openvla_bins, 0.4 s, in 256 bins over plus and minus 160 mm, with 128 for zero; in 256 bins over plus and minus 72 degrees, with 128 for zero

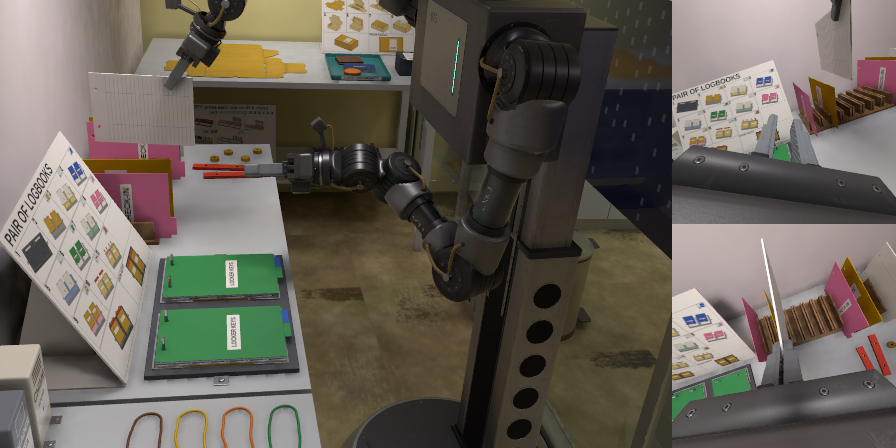R -336 -288 1512, -61 70 36, 0 -46 89, 2. L -162 -103 1430, -100 2 2, 2 5 100, 20. Base. Camera 1616, 5 -89 -46

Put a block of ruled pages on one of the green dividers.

150 164 70 128 132 130 0 107 101 133 156 130 132 46 128 128 128
